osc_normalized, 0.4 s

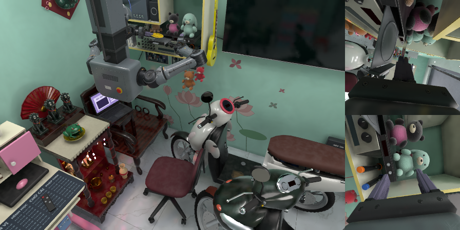R 670 -194 723, 96 28 0, 0 0 100, 70. L 715 131 708, 39 -90 -20, 8 -18 98, 0. Base. Camera -1181 -1006 1500, 70 35 -62, 43 -90 -3

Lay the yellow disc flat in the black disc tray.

[0.000, 0.000, 0.000, 0.000, 0.000, 0.000, -0.49, 0.146, -0.100, -0.180, 0.027, 0.021, -0.001, 1.00, 0.000, 0.000, 0.000]
